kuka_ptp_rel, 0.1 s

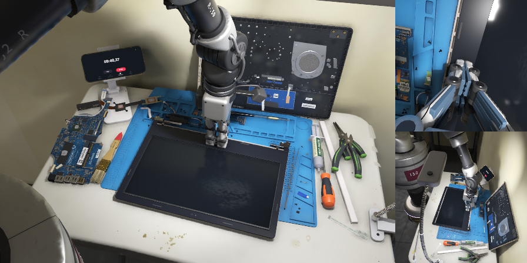R joints -17 67 82 0 31 68, 545 158 28, 0 0 -100, -77 -63 0, 0. Torso joints 94. Camera 177 -299 688, 38 56 -74, 82 -57 0

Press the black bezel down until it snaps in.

PTP_REL {A1 0.18, A2 -1.38, A3 0.88, A4 0.01, A5 0.41, A6 -0.19}
GRIP(0.4)
